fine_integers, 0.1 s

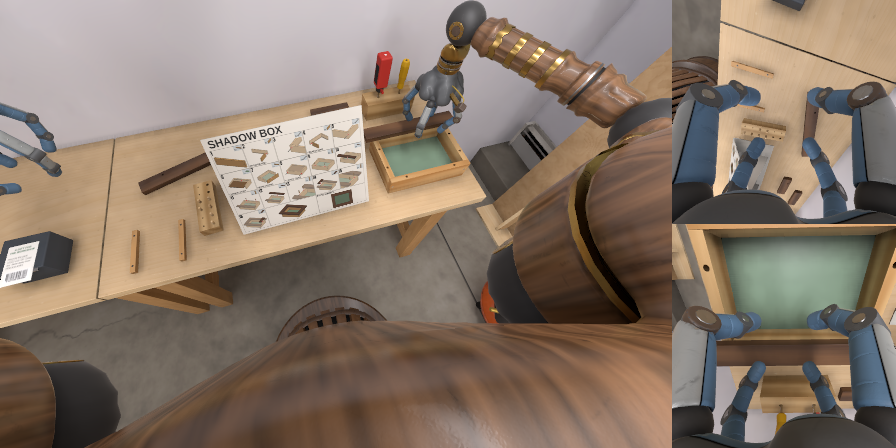R 648 -470 131, 0 0 -100, 71 71 0, 86, tips 0 -53 179, 53 0 179, 0 53 179, -53 0 179. L 595 530 304, 0 0 -100, 46 89 0, 88, tips 0 54 179, 53 0 179, 0 -54 179, -54 0 179. Base. Camera 95 -14 743, 41 -11 -91, -26 -97 0
64817,-46972,13068,-12008,-28984,10,8615,0,-5266,17890,5307,-32,17872,-1,5309,17894,-5276,-4,17871,59536,53040,30425,7353,30516,9,8795,0,5388,17928,5346,2,17861,20,-5367,17904,-5352,5,17883,0,0,0

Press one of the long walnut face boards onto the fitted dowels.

64806,-49683,11684,-12005,-28992,-13,8621,0,-5289,17895,5325,-11,17855,75,5271,17938,-5272,-62,17929,59526,52943,30447,7356,30518,21,8839,0,5387,17933,5330,7,17854,14,-5362,17910,-5346,-3,17889,-7,-3,-2
